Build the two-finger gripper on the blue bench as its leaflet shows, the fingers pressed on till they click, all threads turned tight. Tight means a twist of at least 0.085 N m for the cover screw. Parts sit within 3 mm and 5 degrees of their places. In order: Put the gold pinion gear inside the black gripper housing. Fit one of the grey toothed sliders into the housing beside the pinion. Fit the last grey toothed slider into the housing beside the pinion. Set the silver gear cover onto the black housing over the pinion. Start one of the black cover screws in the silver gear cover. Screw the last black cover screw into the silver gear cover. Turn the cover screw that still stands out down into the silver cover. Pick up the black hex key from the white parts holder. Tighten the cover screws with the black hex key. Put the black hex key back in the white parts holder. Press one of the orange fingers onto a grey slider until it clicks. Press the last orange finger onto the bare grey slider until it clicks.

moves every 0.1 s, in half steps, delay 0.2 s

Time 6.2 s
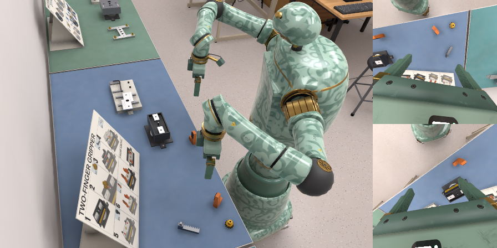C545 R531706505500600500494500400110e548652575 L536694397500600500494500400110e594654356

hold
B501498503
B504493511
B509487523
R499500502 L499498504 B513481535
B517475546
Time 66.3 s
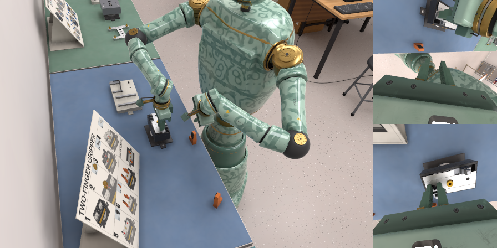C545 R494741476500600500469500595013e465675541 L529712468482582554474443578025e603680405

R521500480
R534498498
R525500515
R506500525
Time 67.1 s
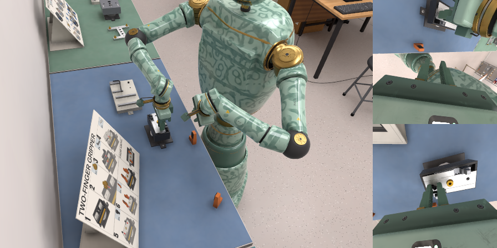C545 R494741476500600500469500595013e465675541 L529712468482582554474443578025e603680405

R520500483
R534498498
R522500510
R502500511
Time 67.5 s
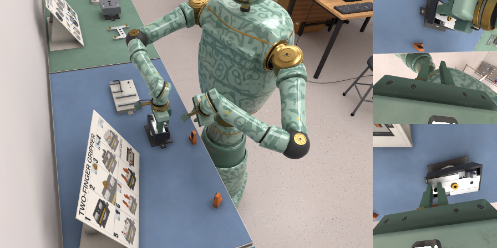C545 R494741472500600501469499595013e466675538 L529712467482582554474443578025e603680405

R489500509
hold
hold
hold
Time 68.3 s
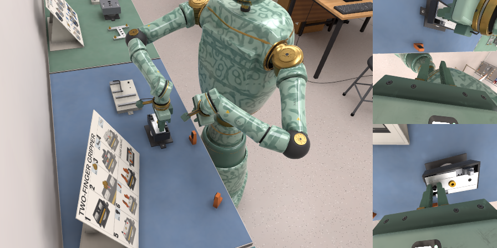C545 R495741474500600500469500595012e465675539 L529712467482582554474443578025e603680405

R499478503
R495462510
R488450523
R476450552
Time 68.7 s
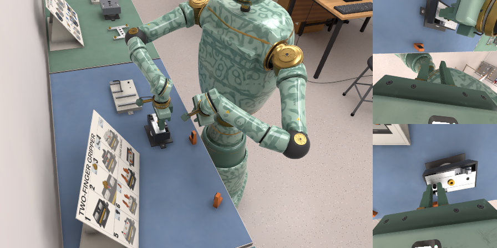C545 R494739475500600500469500595012e465674539 L529712467482582554474443578025e603680405

R461462582500500500503
R450482603
R445500613
R442514617
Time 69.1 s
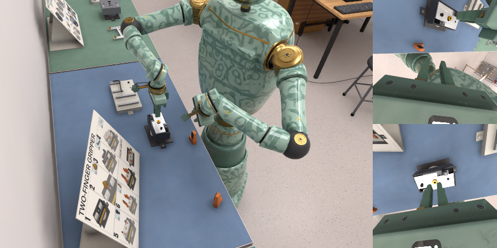C545 R488730487499600499469500595015e459668550 L529712467482582554474443578025e603680405

R442520620
R443522619
R442524620502500499503
R442522617
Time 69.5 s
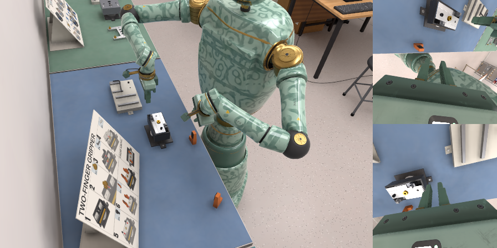C545 R477732511500600499469501595015e455666576 L529712467482582554474443578025e603680405

R442522620
R442522617
R442522617
R445524610
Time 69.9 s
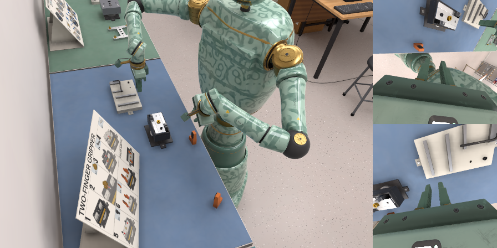C545 R465737536500600500469500595018e460664603 L529712467482582554474443578025e603680405

R449528606501500502503
R454534594
R458538581
R470542555
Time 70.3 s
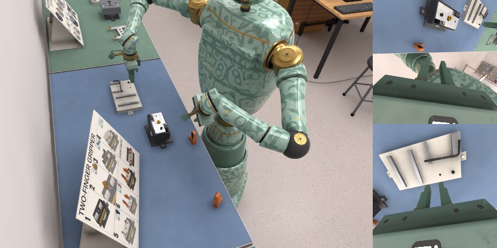C545 R454743558500600500469500595021e471661621 L529712468482582554474443578025e603680405

R485540533
R494526513
hold
hold
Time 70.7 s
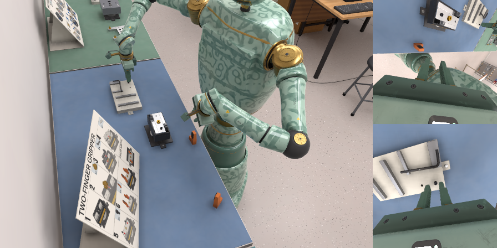C545 R448751569500600500469500595021e475660626 L529712468482582554474443578025e603680405

hold
hold
R502510499
R502520499
R503522501
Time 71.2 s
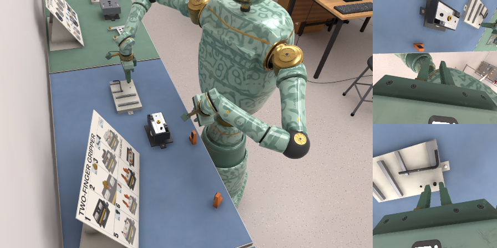C545 R448751569500600500469500595021e475661626 L529712468482582554474443578025e603680405

R501518502
R501510502498500501500
R500504500
hold
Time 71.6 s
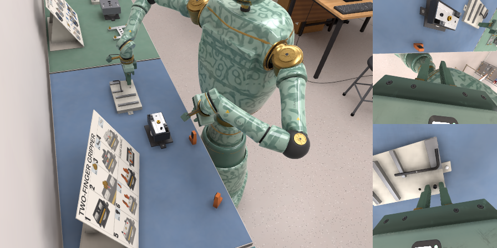C545 R449756569500600500469500595021e474662625 L529712468482582554474443578025e603680405

hold
R500500500500500500479
hold
hold
hold
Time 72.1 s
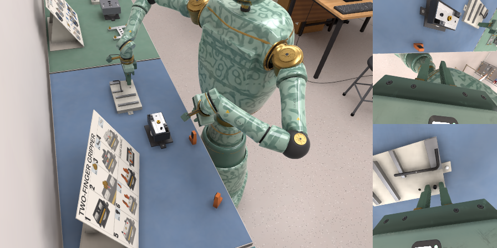C545 R448756569500600500469500595009e474662625 L529712468482582554474443578025e603680405

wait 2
R502486499
R504470495
R514460477
R527458448
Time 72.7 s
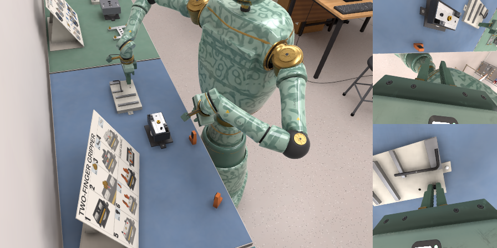C545 R449755569500600500469500595008e474662625 L529712468482582554474443578025e603680405

R541462426
R549464407
R554466397e454512432
R559466392
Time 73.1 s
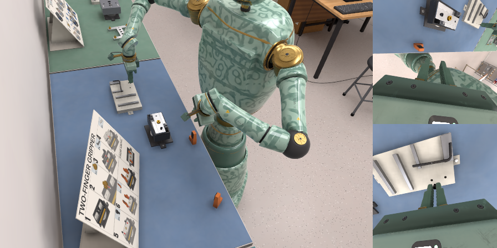C545 R454747560499600500469500595008e472662623 L529712468482582554474443578025e603680405

R561464388
R562466390
R560466391499500498500
R559468389
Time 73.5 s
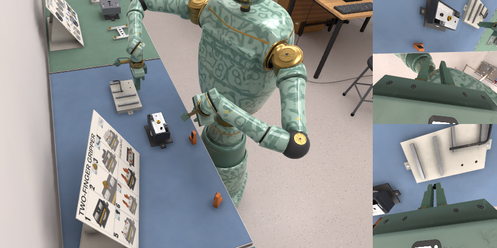C545 R465740537499600500469500595008e462665607 L529712468482582554474443578025e603680405

R557470390
R556476396
R553484402e499502386
R548496413
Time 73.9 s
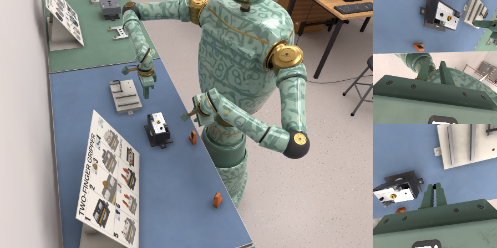C545 R477733514500600500469500595008e456668582 L529712468482582554474443578025e603680405

R534514437
R520526464
R508522486
hold
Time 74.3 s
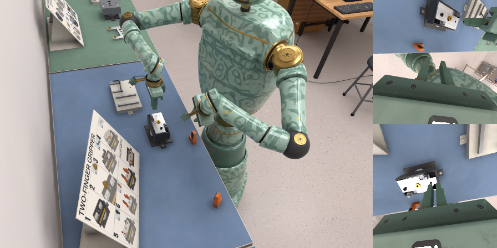C545 R487733496500600500469500595008e457669561 L529712467482582554474443578025e603680405

hold
hold
R501500502
R501504502
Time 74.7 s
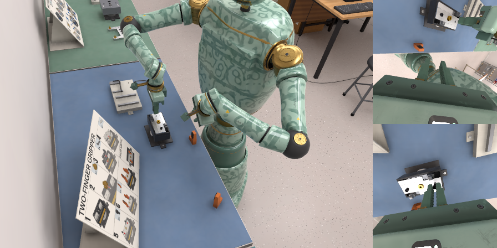C545 R488736494500600499469501595008e458671559 L529712467482582554474443578025e603680405

R502508503
R504510502
R501510502
R500512500
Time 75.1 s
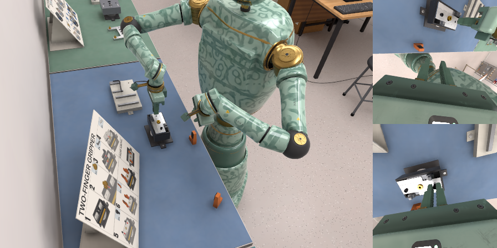C545 R488737494500600499469501595008e458672560 L529712467482582554474443578025e603680405

R500510500
R500506500
R498506501
R500508500
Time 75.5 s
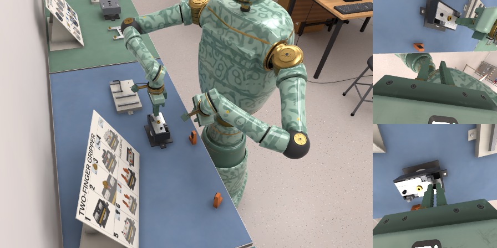C545 R488739494500600499469501595008e458673559 L529712467482582554474443578025e603680405

R500508500
hold
hold
R498498501500500500510
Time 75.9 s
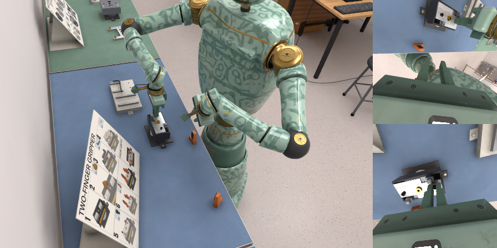C545 R488741494500600499469501595008e458674559 L529712467482582554474443578025e603680405

R498498501500500500504
hold
R507500503
R516504507502500499500
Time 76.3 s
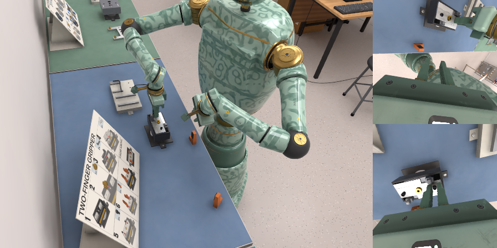C545 R488741494500600499469500595012e458674560 L529712467482582554474443578025e603680405

R516506511
R506504513
R488500512
R473500505
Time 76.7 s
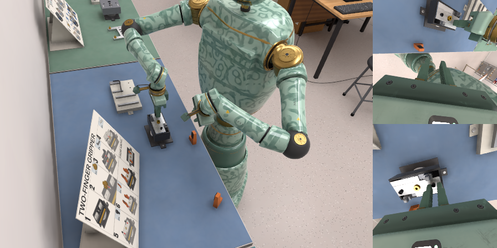C545 R490741495500600500469500595013e458675560 L529712467482582554474443578025e603680405

R473500493
R488502484
R513502487
R534498498
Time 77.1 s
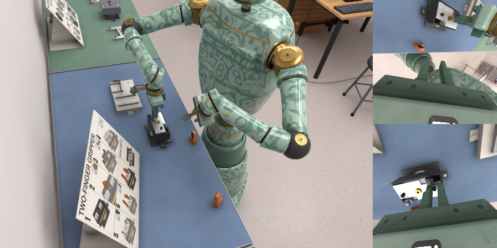C545 R487741494501600500469501595012e458674560 L529712467482582554474443578025e603680405

R530498510
R510498520
R484498517
R468500505
